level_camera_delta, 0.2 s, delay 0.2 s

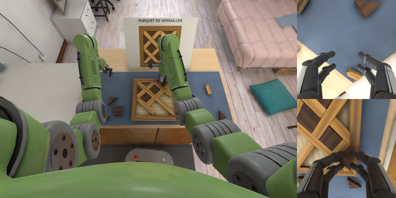R 89 689 452, 1 99 -10, 0 10 99, 13, tips 19 -14 146, 18 15 146, -18 16 146, -18 -14 146. L -274 686 475, 0 100 -1, -72 0 -69, 57, tips 18 37 147, 18 -37 147, -18 -36 147, -18 36 147. Base. Head 5 64. Camera 755, 0 90 43, 100 0 0

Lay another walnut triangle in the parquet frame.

R500500500500500501487t500508497i500488495m500488496r500512495 L441502528501418501501t500500500i500500500m500499500r500501500 B500500500
